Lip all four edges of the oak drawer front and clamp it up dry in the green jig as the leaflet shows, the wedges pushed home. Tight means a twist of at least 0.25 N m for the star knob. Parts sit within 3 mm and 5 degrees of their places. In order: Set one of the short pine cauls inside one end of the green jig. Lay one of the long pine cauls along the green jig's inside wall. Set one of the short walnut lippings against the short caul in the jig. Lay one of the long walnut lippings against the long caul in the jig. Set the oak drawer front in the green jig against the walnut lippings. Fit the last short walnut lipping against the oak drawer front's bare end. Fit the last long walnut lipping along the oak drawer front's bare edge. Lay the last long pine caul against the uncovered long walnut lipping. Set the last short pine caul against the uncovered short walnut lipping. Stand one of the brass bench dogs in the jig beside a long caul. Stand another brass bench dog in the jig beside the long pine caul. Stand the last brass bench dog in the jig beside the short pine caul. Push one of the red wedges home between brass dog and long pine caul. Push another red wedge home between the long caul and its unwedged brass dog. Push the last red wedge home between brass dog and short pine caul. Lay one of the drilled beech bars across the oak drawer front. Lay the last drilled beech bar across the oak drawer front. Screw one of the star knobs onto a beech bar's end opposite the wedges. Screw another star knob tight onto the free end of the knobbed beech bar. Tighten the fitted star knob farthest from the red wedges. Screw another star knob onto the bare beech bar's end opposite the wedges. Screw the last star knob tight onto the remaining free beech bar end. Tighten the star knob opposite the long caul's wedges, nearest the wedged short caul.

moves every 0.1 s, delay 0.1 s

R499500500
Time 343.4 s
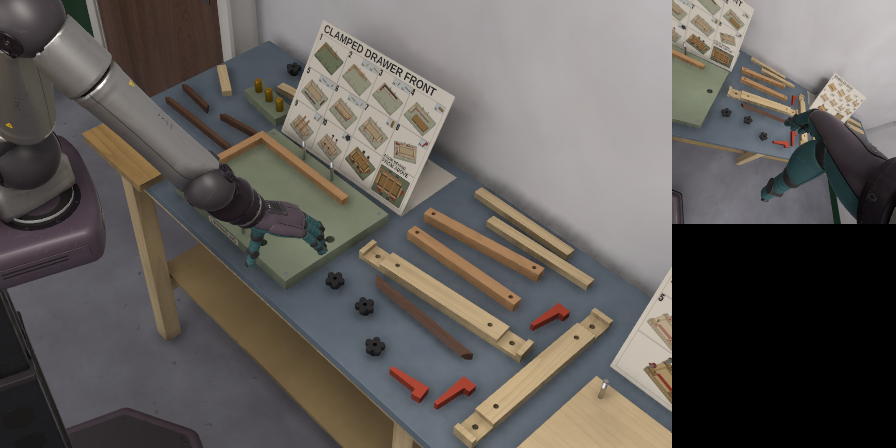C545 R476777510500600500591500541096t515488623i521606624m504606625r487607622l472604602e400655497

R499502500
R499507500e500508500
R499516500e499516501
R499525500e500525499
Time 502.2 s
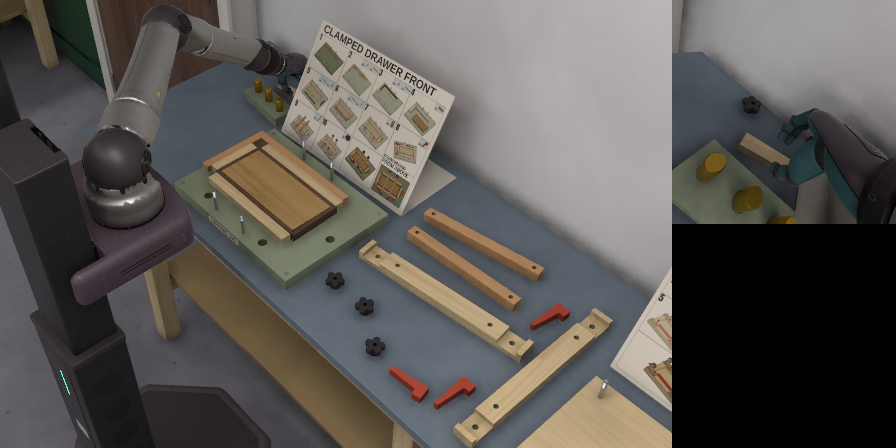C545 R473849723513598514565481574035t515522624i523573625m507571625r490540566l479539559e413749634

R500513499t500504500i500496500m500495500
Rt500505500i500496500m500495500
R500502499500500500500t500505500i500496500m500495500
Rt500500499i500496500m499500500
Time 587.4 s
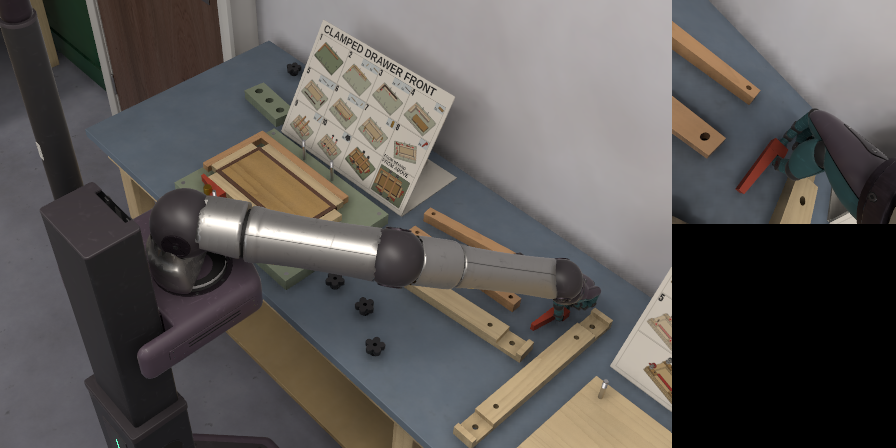C545 R614855539500600500562500579008t515531625i515564626m506543574r490540566l478539560e522767496

Rt502520493i503481493
Rm500500497r500500497l501500497
Ri503481493m500500497r500500497l501500497
Rm500500497r500500497
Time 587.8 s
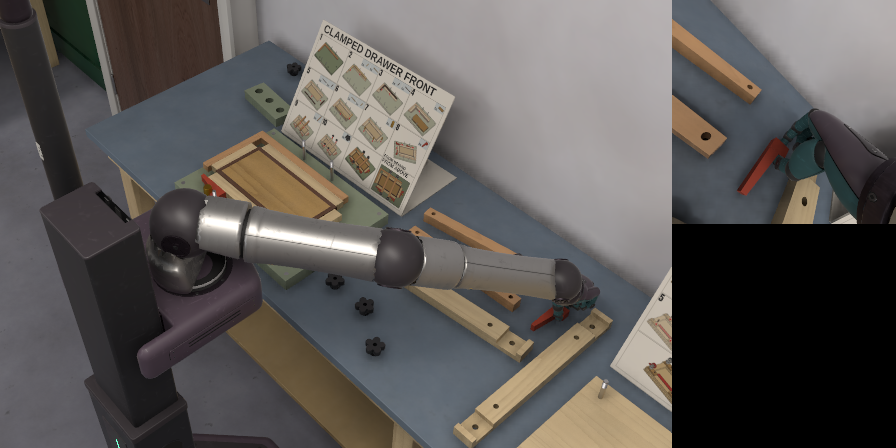C545 R614855539500600500562500579005t515533624i515563625m506544571r490540563l479539557e522767496

Rm500500497r500500497l500500498
hold
R499497500m500500497r500501497l500500498
R498485500
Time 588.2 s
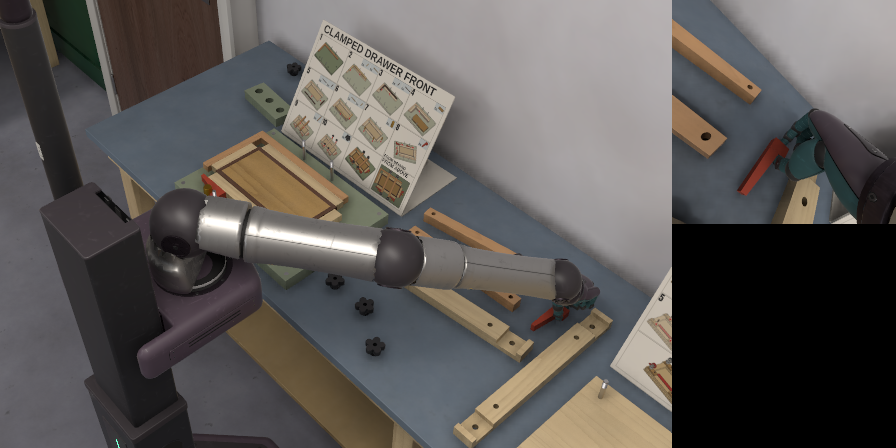C545 R614855539500600500562500579005t515533624i515563625m507544567r490540560l479539554e522767496

R498471501m500500497r500501498l500501498
R494456502
R488449506m500501498r499501499l500501499
R477449512
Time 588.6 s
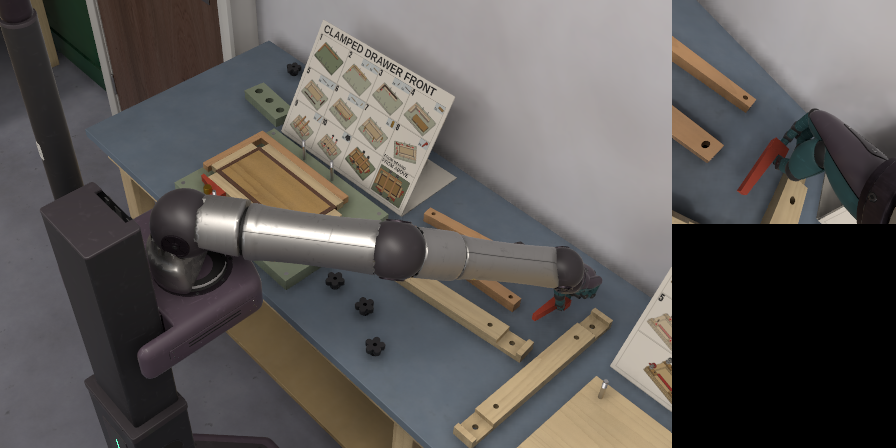C545 R614846540500600500562500579005t515533624i515563625m507544564r490541557l479540552e522760494

R466455519500499501500
R455467524r500501499l500501499
R447477529
R442486531
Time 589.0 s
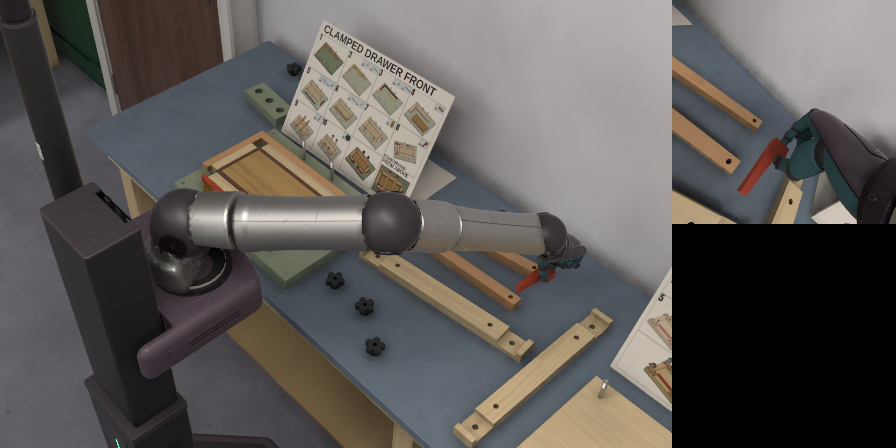C545 R602831546500600499561500579006t515533624i515563625m507545563r490542556l478541551e518740489

R440490533501499500500
R439493533
R439493534
R439493534500499500500
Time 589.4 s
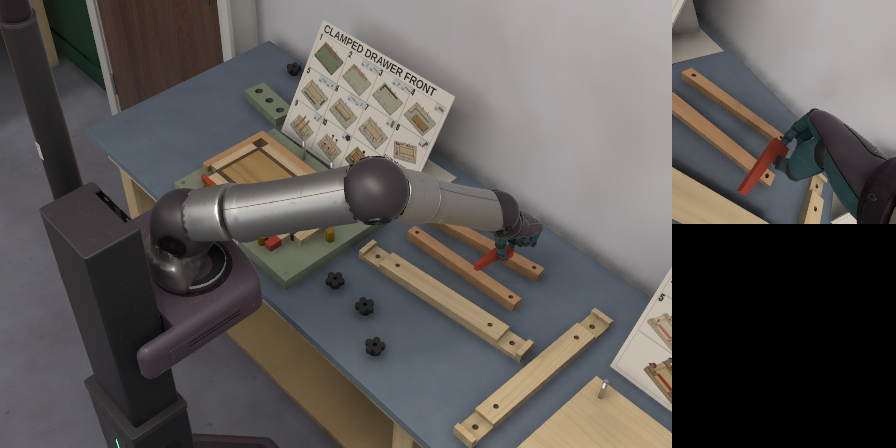C545 R582828558500600500561500580006t515533624i515563625m507545563r490542556l478542551e513724490

R440493534
R440493533
R440493533500499501500
R440493533
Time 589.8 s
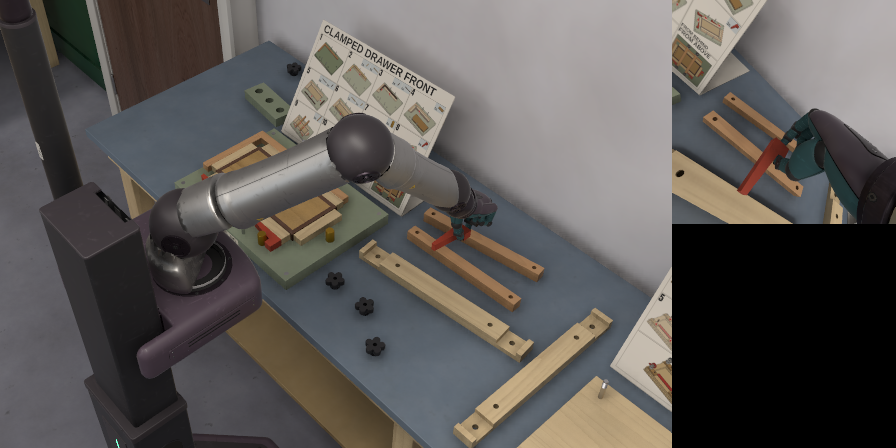C545 R561826570500600500560500580006t515533624i515563625m507545563r490542556l478542551e507711499

R440493533
R440493533500499500500
R440494533
R440494533
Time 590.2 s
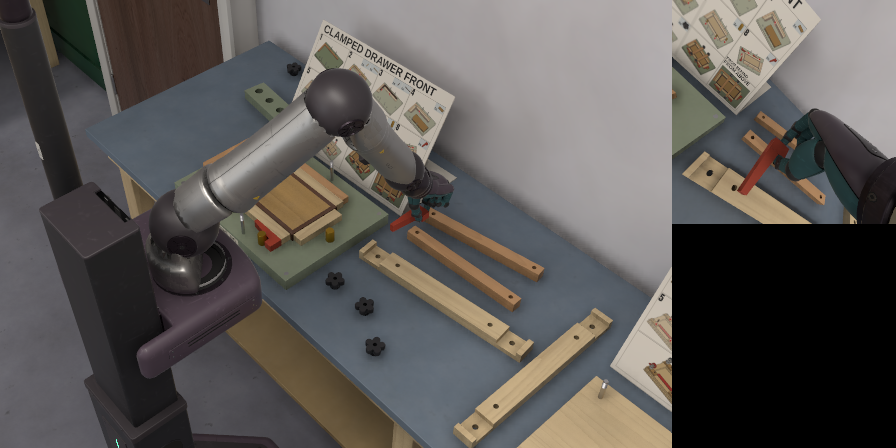C545 R541824581500600500559500581006t515533624i515563625m507545563r490542556l478542551e500701512

R441496533
R443502532500499500500
R446510529
R454524525
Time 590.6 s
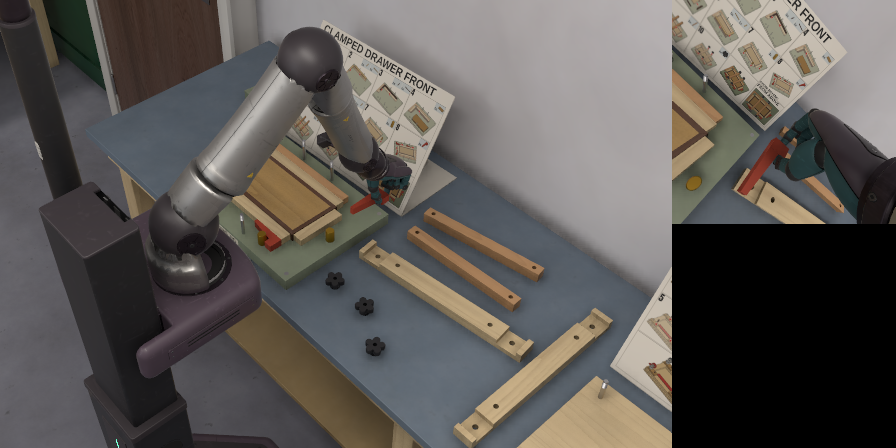C545 R521823593500600500559500581006t515533624i515563625m507545563r490542556l478542551e489694529

R463534519
R476539512
R487536506
R495524501
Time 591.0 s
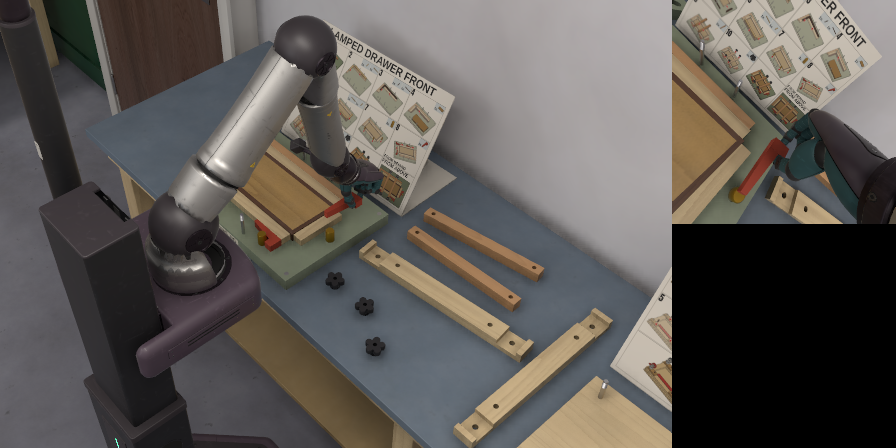C545 R509835600500600500558500581006t515533624i515563625m507545563r490542556l478542551e487699544

hold
hold
hold
hold
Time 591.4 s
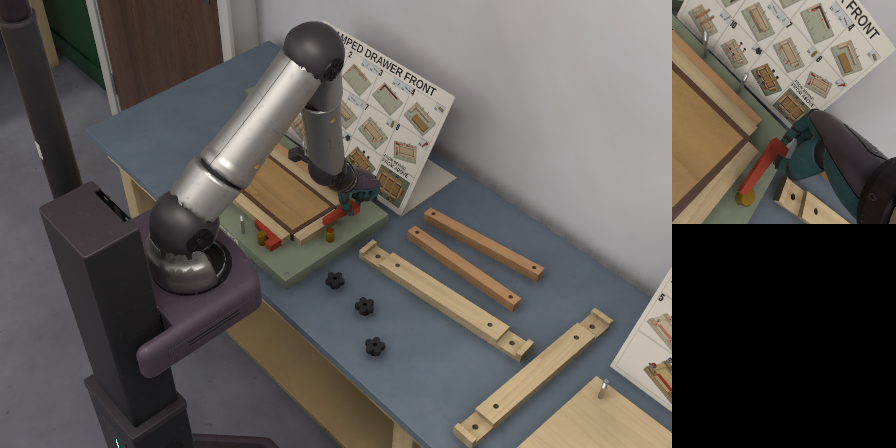C545 R508839600500600500558500581006t515533624i515563625m507545563r490542556l478542551e490704548

hold
hold
R501500498
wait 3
R500505498500502500500
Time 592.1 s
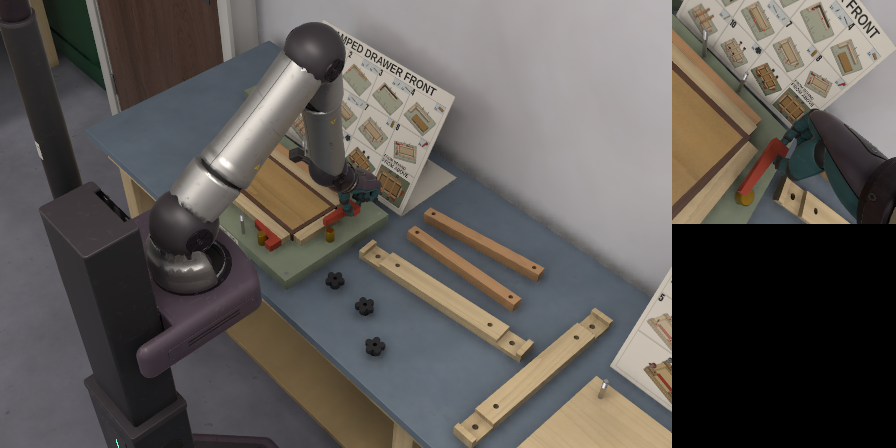C545 R508839600500600500558500581006t515533624i515563625m507545563r490542556l478542551e490704548

R500510497501504500500
R499515497501504500500
R499516498
R498516498500501499500
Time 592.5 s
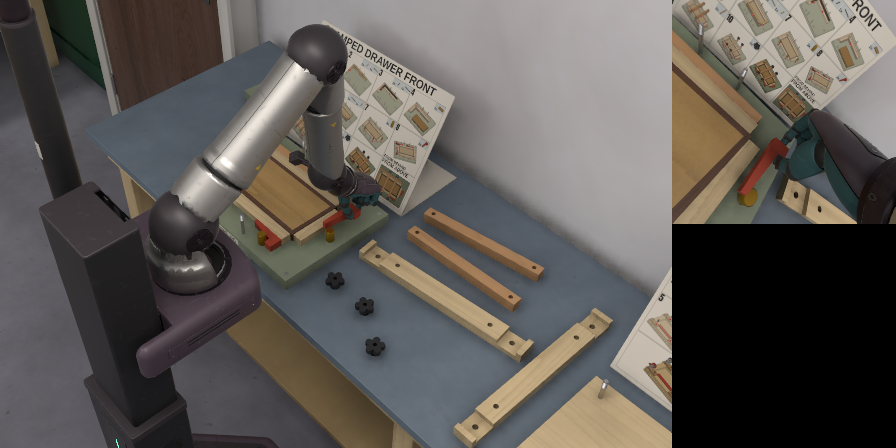C545 R508842599500600501561500579006t515533624i515563625m507545563r490542556l478542551e491706549

R496513497
R492509495
R490504493
R492501494
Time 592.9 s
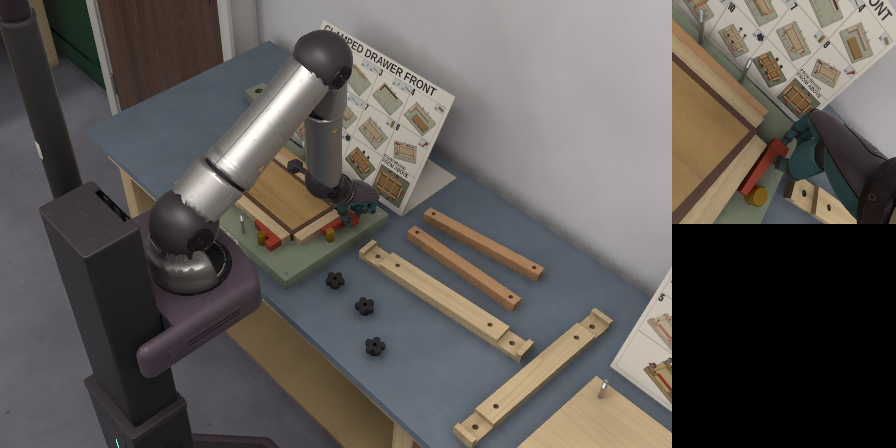C545 R507847599501600500562499579006t515533624i515563625m507545563r490542556l478542551e493711552

hold
hold
hold
R499498499496503503500t501514496i502485495r500501500
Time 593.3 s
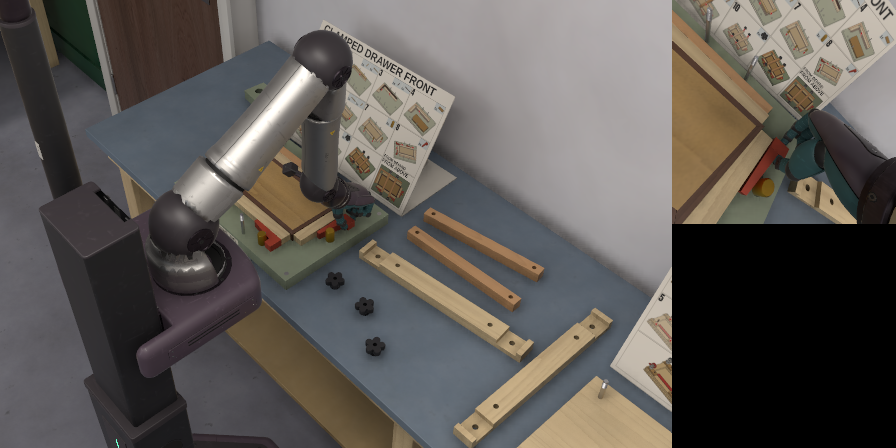C545 R505848597501600501562499579006t515533624i515563625m507545563r490542556l478542551e493711553

R498497499493505507500t500505499i501495499r500501500
R497496500490507509500t500499500i500501500r500499500
R497495500489507510500t500497500i500503500r500499500
R497495501489507510500t501495500i500505500
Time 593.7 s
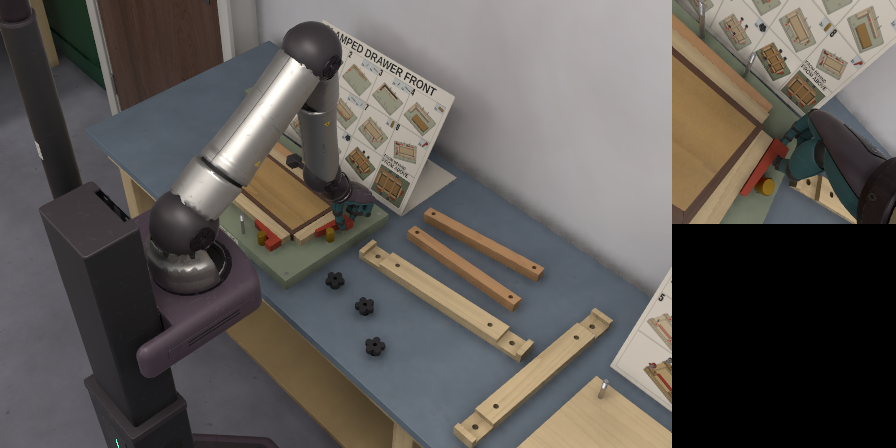C545 R504847597493599492566510575009t514531624i515564625m507545563r490542556l478542551e489708555

R497495501489508510500t501482500i500517500m500499505r500499504l500499503
R498495501490508510500t501477499i500516500m500498507
R498495501490508511500t501478499m500498507r500499507l501498506
R499495500490507511500t501490499m500500506l501499503
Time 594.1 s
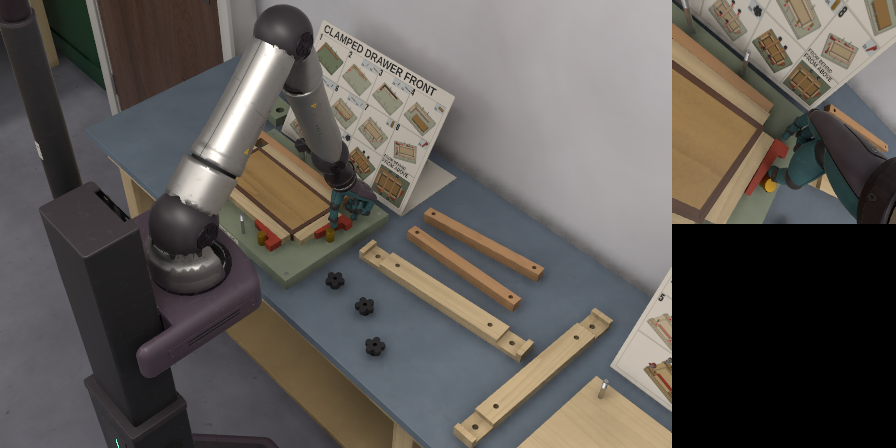C545 R503846597480596481570528566035t515512624i515580625m507543568r490541560l478540553e477705563

R498496499490507511500t500496500r500500504
R496497497t500502501m500501503r500500502l500500502
R493498494t499505501r500500502
R491498491499501501500
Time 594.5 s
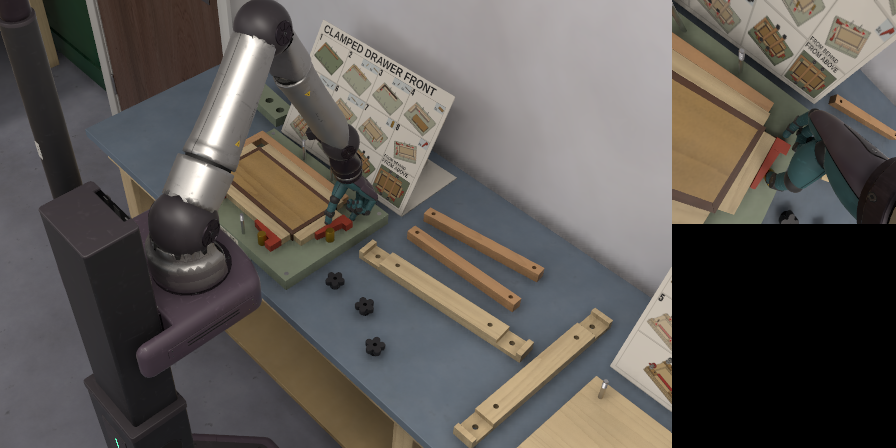C545 R502844597468591474570542557040t516507624i515582625m507543574r490541565l478539557e468707570

R490499490l500500502
R490499490
R490500490
R491499491
